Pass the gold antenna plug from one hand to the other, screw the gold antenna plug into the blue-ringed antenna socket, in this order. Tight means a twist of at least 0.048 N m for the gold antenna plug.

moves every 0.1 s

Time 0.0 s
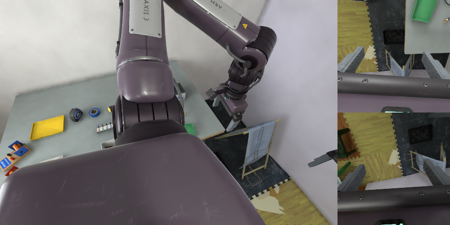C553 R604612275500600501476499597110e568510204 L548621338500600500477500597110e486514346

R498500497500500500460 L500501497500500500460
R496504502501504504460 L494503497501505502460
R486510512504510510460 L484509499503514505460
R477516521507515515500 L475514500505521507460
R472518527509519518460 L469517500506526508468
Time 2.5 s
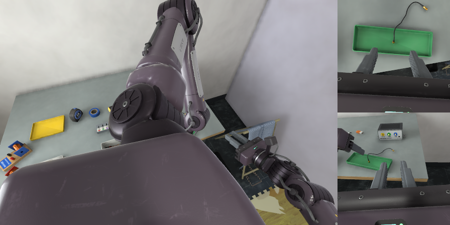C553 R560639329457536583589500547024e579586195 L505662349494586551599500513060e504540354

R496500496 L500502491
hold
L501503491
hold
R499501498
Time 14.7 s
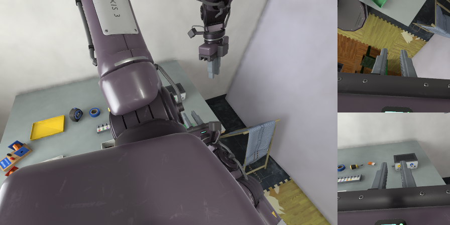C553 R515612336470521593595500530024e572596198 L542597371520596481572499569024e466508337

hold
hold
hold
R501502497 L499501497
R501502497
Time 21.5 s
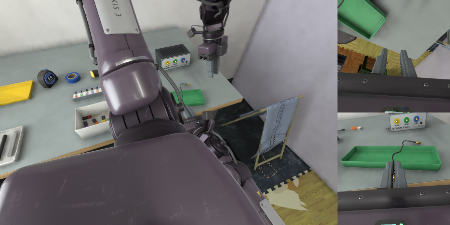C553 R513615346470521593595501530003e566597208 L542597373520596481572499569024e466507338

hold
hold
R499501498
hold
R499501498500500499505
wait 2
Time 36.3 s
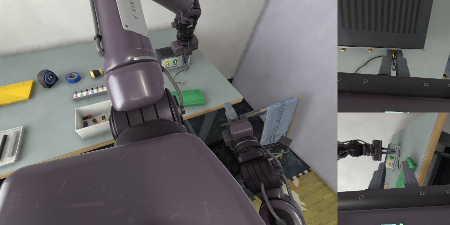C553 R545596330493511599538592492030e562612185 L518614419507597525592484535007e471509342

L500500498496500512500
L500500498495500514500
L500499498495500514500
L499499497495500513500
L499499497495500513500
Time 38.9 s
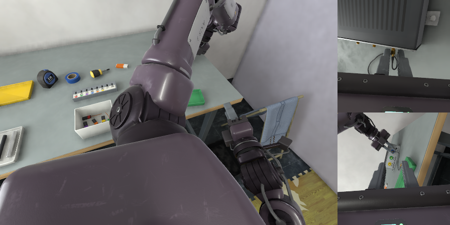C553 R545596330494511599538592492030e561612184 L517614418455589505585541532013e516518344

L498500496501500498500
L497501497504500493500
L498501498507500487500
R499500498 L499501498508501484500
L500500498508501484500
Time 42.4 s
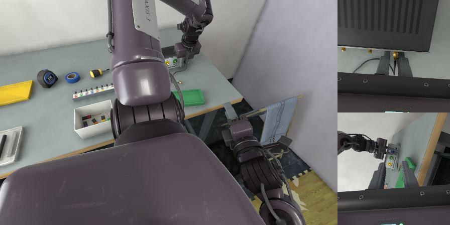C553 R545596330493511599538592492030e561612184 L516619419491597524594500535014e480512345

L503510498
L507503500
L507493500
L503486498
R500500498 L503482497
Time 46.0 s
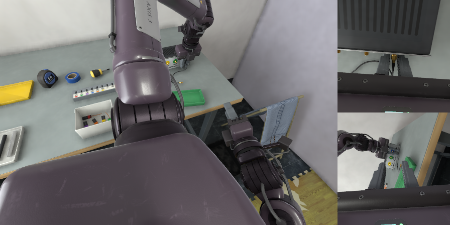C553 R545596330493511599538592492030e562612184 L517620419491597524593500536014e482514347

R500500498 L503487497
L503482497
L502483496
L498489494
L493497494
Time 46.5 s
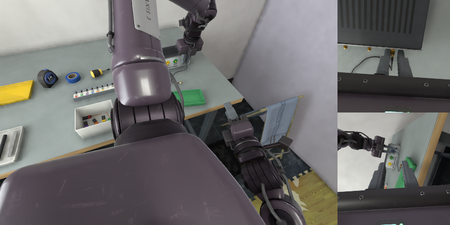C553 R545596330494511599538592492030e562612184 L518614419491597524594500535013e480510344

L493506496
L497512498
L497517497
L498517497
R500501498 L503511498
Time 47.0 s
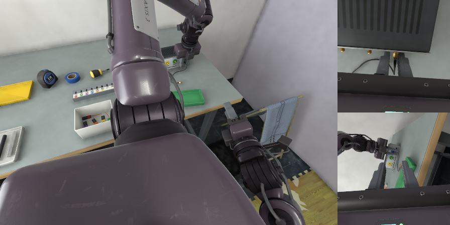C553 R545596330493511599538592492030e561612185 L516619419491597524594500535014e480513346

L507504500
L506495500
R500500498 L503486497
L503482497
L502483496
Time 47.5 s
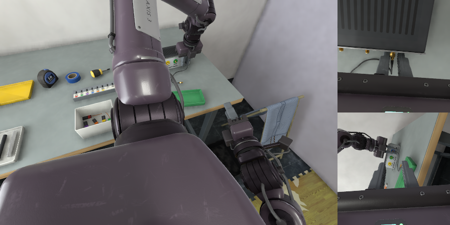C553 R545596330494511599538592492030e562612184 L518617419490597524593500536014e481512346

R500501498 L497487495
L493495494
L493506495
L497513497
R500501499 L497518497
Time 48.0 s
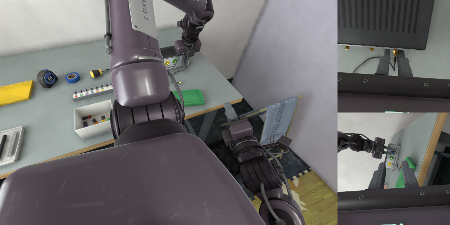C553 R545596330493511599538592492030e561612185 L516616419491597525594499535014e479511345

L498517497
L503510499
L507503500
L506494499
L503487497
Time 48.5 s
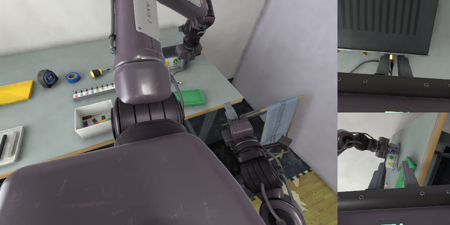C553 R545596330493511599538592492030e562612184 L518620419490597524593501536014e481514347

L503482497
R500501498 L502482497501501498500
R499501498 L500488497503501492500
L498495496505501486500
R499500498 L498499497506500483500
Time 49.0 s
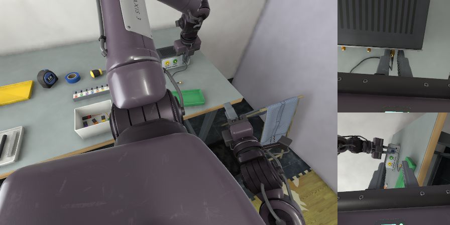C553 R545596330494511599538592492030e561612184 L517614419502596528593488535013e471511343

L500500498506500483500
L501500498506500483500
L501500498505500484500
L501499498503500490500
hold
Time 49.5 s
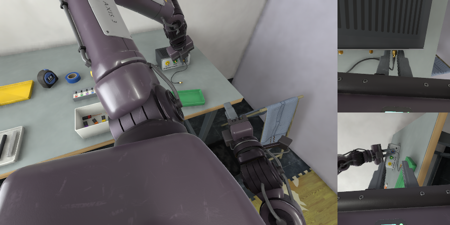C553 R545596330493511599538592492030e562612184 L518614419528589537586460533013e457512337

hold
hold
L499500498500500499500
hold
L500499498500500500495
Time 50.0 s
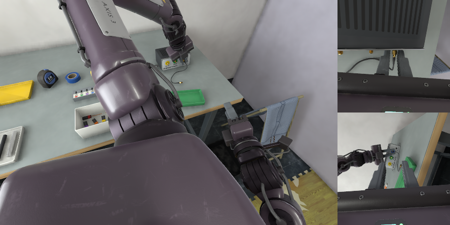C553 R545596330493511599538592492030e562612184 L518614419529589537585459532013e456513337

hold
hold
hold
L499500498500500500497
hold
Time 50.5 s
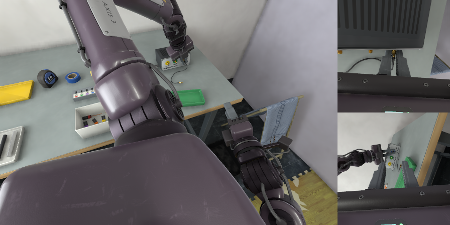C553 R545596330493511599538592492030e562612184 L518614419528589536586459532008e456512337

hold
hold
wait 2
L499500498498500507500
L498500498495500514500
L498500498493500516500
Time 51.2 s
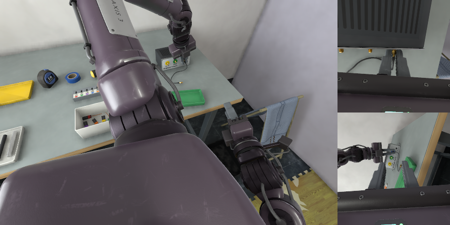C553 R545596330494511599538592492030e561612185 L517614419515594532590474534008e461512340

L499500498494500517497
L499500498494500517500
L499500498494500515500
L499500497497500509500
hold
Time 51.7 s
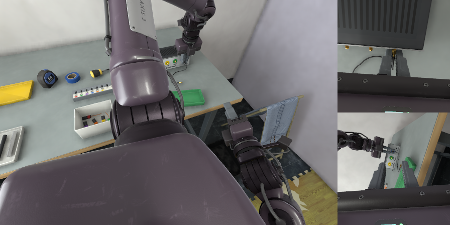C553 R545596330494511599538592492030e561612184 L517614419491597523594500535008e477513346

hold
hold
L499500498500500500500
hold
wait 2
L499499497497500508500e532511510
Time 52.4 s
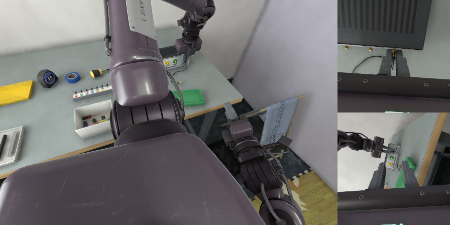C553 R545596330494511599538592492030e562612185 L517614419491597522594501535008e478513346

L498499497494500515500
L498499497494500518504
L497500496494500517500
L497500496494500517500
L497500496495500516500
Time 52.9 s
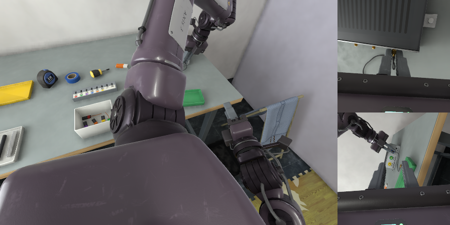C553 R545596330494511599538592492030e561612184 L516613418460591510587535533008e504516347

L498501496497501510500
hold
L498501496500500500500
hold
hold
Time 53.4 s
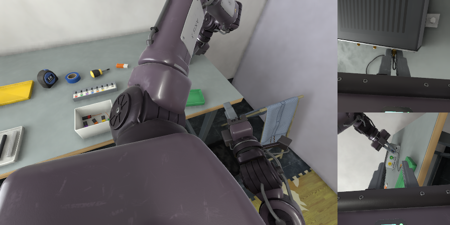C553 R545596330493511599538592492030e561612184 L516613418455589508586541532008e513519346

hold
hold
L498501496500500500510
L498501496500500500509
hold
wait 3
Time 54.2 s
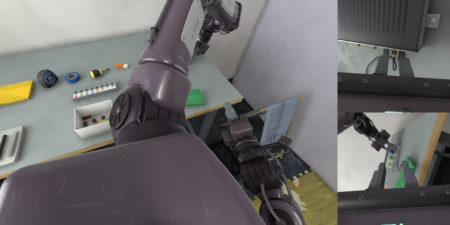C553 R545596330493511599538592492030e561612184 L516614418454589508585541532017e513519346

hold
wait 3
L499499496
L503492494
L507483493
L510477491
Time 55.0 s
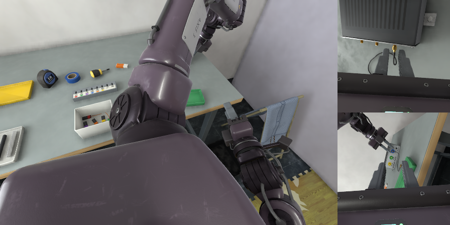C553 R545596330493511599538592492030e561612184 L519608417454589509586541532017e514517344

L512474489
L512472488
L511472488
L510473487
L510474486
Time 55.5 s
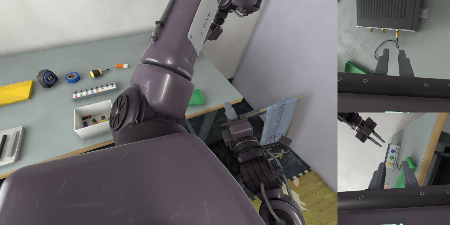C553 R545596330493511599538592492030e561612184 L525592413455589509586541532017e518511338

L508478488
L505484490
L502493492
hold
L498502496
